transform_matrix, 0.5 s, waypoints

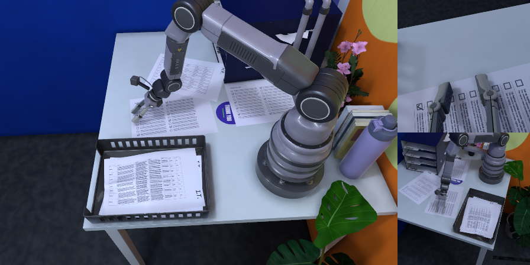R 493 -228 31, 68 8 -73, 11 -99 0, 30. Camera 305 467 857, -3 -59 -81, -100 5 0
matrix: 0.723 0.114 0.681 0.493 0.083 -0.993 0.078 -0.228 0.686 0.000 -0.728 0.031; gripper: 0.030

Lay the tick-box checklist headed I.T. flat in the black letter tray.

matrix: 0.724 0.113 0.681 0.494 0.083 -0.994 0.077 -0.227 0.685 0.001 -0.728 0.016
